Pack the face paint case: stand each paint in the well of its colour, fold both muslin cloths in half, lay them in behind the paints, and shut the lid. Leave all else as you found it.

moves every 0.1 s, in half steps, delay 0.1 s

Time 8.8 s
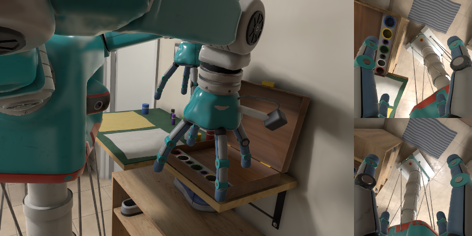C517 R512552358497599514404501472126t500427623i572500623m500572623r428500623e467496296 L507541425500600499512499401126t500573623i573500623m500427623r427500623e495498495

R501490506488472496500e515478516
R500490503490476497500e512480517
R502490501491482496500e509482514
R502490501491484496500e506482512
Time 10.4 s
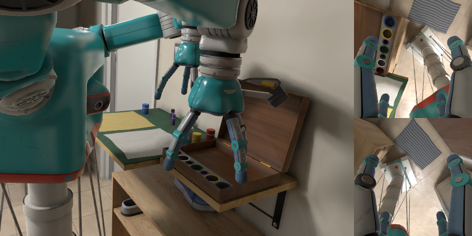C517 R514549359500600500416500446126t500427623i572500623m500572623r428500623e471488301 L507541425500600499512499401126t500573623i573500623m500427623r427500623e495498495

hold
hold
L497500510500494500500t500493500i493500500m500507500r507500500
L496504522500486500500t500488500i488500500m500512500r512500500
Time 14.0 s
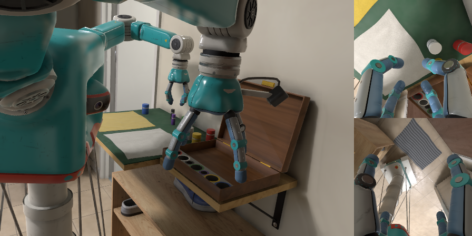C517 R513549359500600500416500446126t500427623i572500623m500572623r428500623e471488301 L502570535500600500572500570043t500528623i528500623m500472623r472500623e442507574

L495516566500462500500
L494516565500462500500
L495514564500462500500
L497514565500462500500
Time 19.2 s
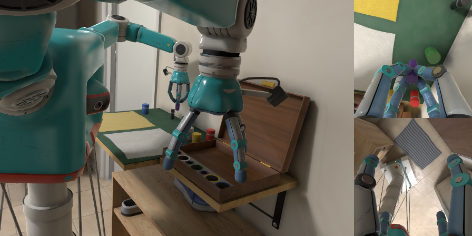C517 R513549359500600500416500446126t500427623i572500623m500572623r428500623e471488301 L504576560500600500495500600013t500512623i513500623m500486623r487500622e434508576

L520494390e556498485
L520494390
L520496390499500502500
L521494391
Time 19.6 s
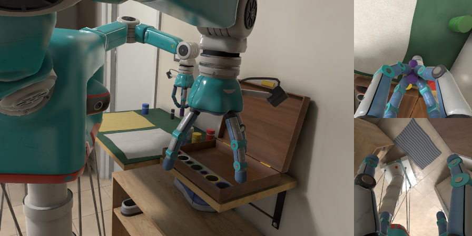C517 R513549359500600500416500446126t500427623i572500623m500572623r428500623e471488301 L509575536499600500495500600013t500512623i513500623m500486623r487500622e446509573

L521494391
L520494390
L520494390e577500450
L520494390
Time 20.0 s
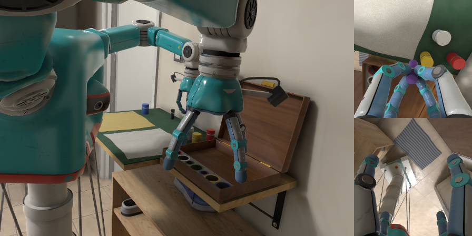C517 R514549359500600500416500446126t500427623i572500623m500572623r428500623e471488301 L513574512499600500495500600013t500512623i513500623m500486623r487500622e462510565

L520494390
L520494390
L520494390
L520492390t500491495i485500492r513500493
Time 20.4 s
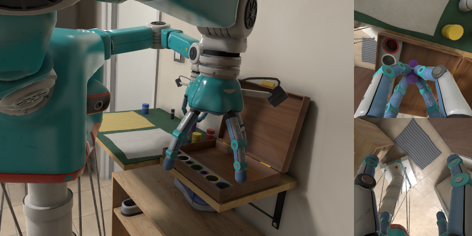C517 R514549359500600500416500446126t500427623i572500623m500572623r428500623e471488301 L518573488498600499495500600013t500512623i513500623m500486623r487500622e478511551

L519494392499500502500
L519494392
L519496392
L517510400
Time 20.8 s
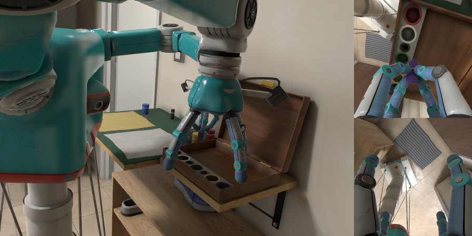C517 R514549359500600500416500446126t500427623i572500623m500572623r428500623e471488301 L522573464497600499495501600013t500512623i513500623m500486623r487500622e491512532

L515528416
L508536449
L502536481
L498522499
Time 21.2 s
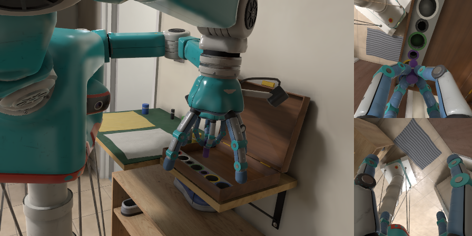C517 R514549359500600500416500446126t500427623i572500623m500572623r428500623e471488301 L525579449497600499495501600013t500512623i513500623m500486623r487500622e497516515

hold
hold
hold
L498512499
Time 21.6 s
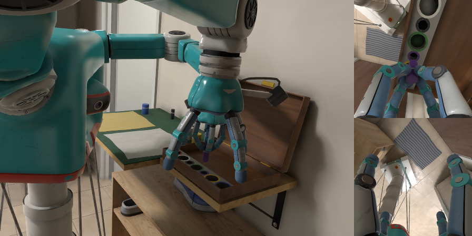C517 R514549359500600500416500446126t500427623i572500623m500572623r428500623e471488301 L525581449497600499495501600013t500512623i513500623m500486623r487500622e497518515

L500528497
L500534497
L500530497
L498518499
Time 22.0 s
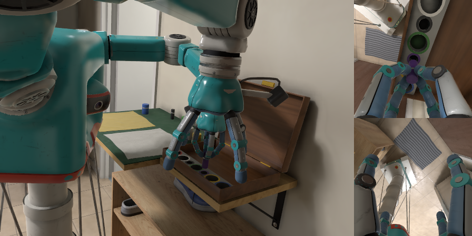C517 R514549359500600500416500446126t500427623i572500623m500572623r428500623e471488301 L525587449497600499495501600013t500512623i513500623m500486623r487500622e497520514

hold
hold
hold
L500500500
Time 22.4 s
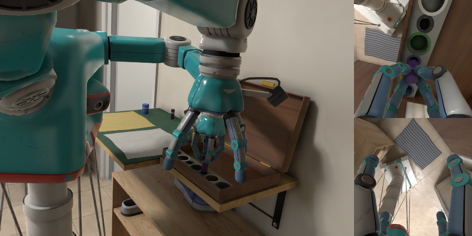C517 R514549359500600500416500446126t500427623i572500623m500572623r428500623e471488301 L525589448497600499495501600013t500512623i513500623m500486623r487500622e498522514

L499504502
L499508502
L499508502
L498508499i485499492m501516491r513499494
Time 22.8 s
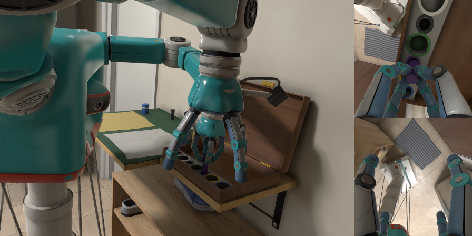C517 R514549359500600500416500446126t500427623i572500623m500572623r428500623e471488301 L525591449497600499495501600013t500512623i513500623m500486623r487500622e498523514

L498508499
L498508499
L498508499
L497508500
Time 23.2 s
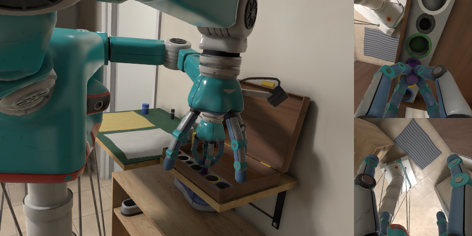C517 R514549359500600500416500446126t500427623i572500623m500572623r428500623e471488301 L525593449497600499495501600013t500512623i513500623m500486623r487500623e498524514

L497506500
L498506499
L498508499
L498508499
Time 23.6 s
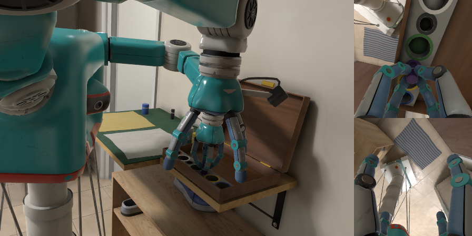C517 R514549359500600500416500446126t500427623i572500623m500572623r428500623e471488301 L525595449497600499495501600013t500512623i513500623m500486623r487500623e498525514

L498508499
L498498499
L500496500
L500498500
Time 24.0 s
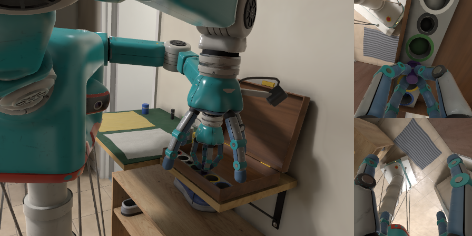C517 R513549359500600500416500446126t500427623i572500623m500572623r428500623e471488301 L525595448497600499495501600013t500512623i513500623m500486623r487500623e498526513

hold
hold
hold
Lt500495498i491499496m501510495r508499496
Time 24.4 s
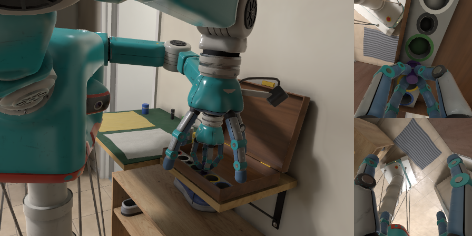C517 R514549359500600500416500446126t500427623i572500623m500572623r428500623e471488301 L525595449497600499495501600013t500512623i513500623m500486623r487500623e498526514

Lt500499499i498500499m500502499r501500499
Lt500501500i501500500m500499500r499500500
Lt500502500i502500500m500498500r498500500
Lt500504500i503500500m500497500r497500500
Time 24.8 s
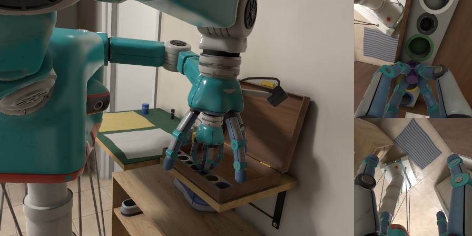C517 R514549359500600500416500446126t500427623i572500623m500572623r428500623e471488301 L525595449497600499495501600016t500513623i515500623m500484623r486500623e498526514

Lt500507500i506500500m500494500r493500500
Lt500514500i514500500m500487500r486500500
L497496500i512500500m500489500r488500500
hold
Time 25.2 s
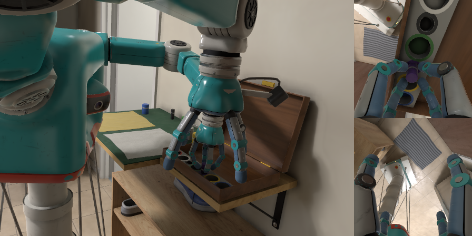C517 R514549359500600500416500446126t500427623i572500623m500572623r428500623e471488301 L525596449497600499495501600033t500523623i522500623m500477623r477500623e498526514

hold
hold
hold
hold
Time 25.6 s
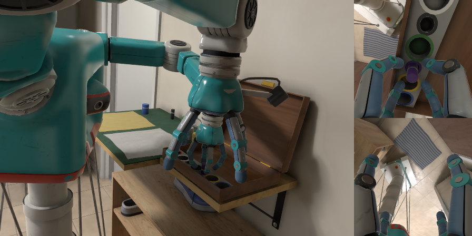C517 R514549359500600500416500446126t500427623i572500623m500572623r428500623e471488301 L525595449497600499495501600044t500528623i528500623m500471623r472500623e498526514

L500496500
L500490500
L498474499
L497454508
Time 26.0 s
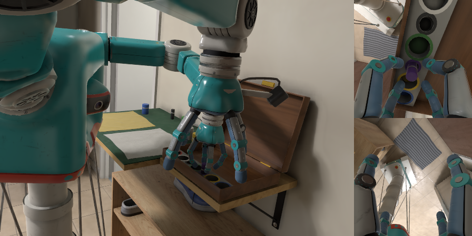C517 R514549359500600500416500446126t500427623i572500623m500572623r428500623e471488301 L525594449497600499495501600044t500528623i529500623m500471623r471500623e498525514

L493436530503502500500
L485438556502504497500
L479462584504504495500
L476486602504504495500
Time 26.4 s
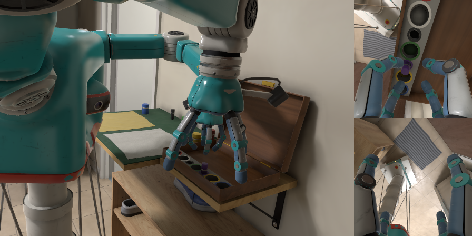C517 R514549359500600500416500446126t500427623i572500623m500572623r428500623e471488301 L523583457499600500497500600044t500528623i529500623m500471623r471500623e496518521

L476496609505506496500
L474498608505506496500
L474498608505506496500
L474498608504506495500
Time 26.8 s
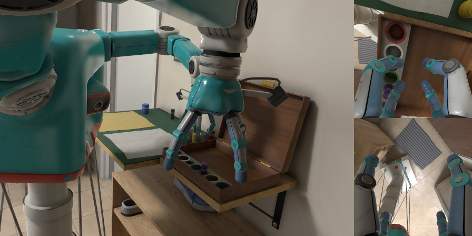C517 R514549359500600500416500446126t500427623i572500623m500572623r428500623e471488301 L518582481503600503501497600044t500528623i529500623m500471623r471500623e487515541

L474496608504506495500
L474496608505506496500
L475496606505506496500
L477498608504504495500e420486557
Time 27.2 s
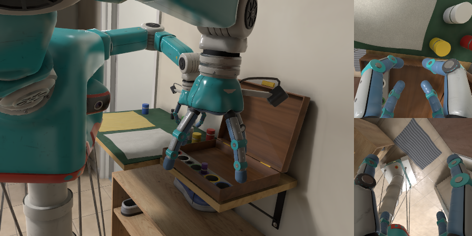C517 R514549359500600500416500446126t500427623i572500623m500572623r428500623e471488301 L513582505507600506505493600044t500528623i529500623m500471623r471500623e472513558

L476498609504504495500e413484553
L474498608505506496500e415486544
L474496608505506496500
L475494606505506494500
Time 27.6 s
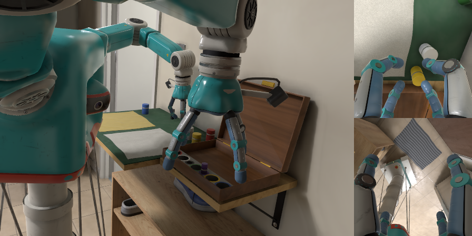C517 R513549359500600500416500446126t500427623i572500623m500572623r428500623e471488301 L509582529511599509509490599044t500528623i529500623m500471623r471500623e453510570

L474498608505506494500
L474498608504506495500
L476496609504504495500
L476496609505504496500
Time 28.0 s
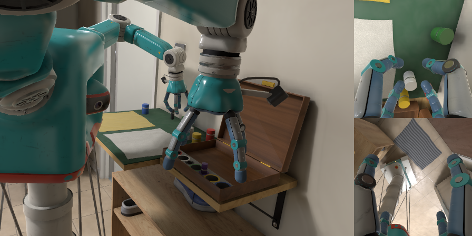C517 R513549359500600500416500446126t500427623i572500623m500572623r428500623e471488302 L504582553515598511513487598044t500528623i529500623m500471623r471500623e435508575

L474498608505506496500
L475498606505506494500
L474496608505506494500
L475500606504506495500
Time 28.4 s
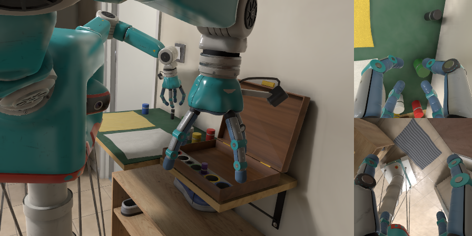C517 R513549359500600500416500446126t500427623i572500623m500572623r428500623e471488301 L499582576520597514516483597044t500528623i529500623m500471623r471500623e422506576

L481512598504506495500
L489524582504504495500
L499530549
L503528520
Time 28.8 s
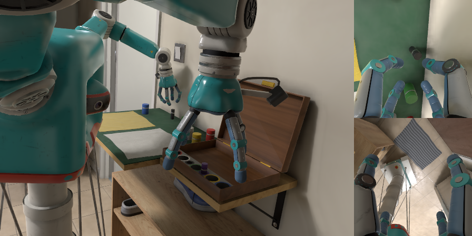C517 R513549359500600500416500446126t500427623i572500623m500572623r428500623e471488301 L496585596523596515519481596044t500528623i529500623m500471623r471500623e417506576

L502516504
hold
hold
L502506504t500498500i498500500m500503500r502500500
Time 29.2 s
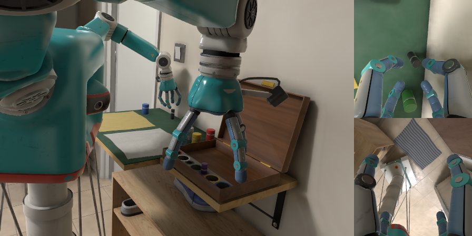C517 R513549359500600500416500446126t500427623i572500623m500572623r428500623e471488301 L496589597523596515519480596044t500528623i529500623m500471623r471500623e419507577

L507516508t500495500i495500500m500505500r505500500
L510530510m500505500
L512536511t500496500i495500500m500505500r505500500e529512502
L508532509t500496500i495500500m500505500r505500500
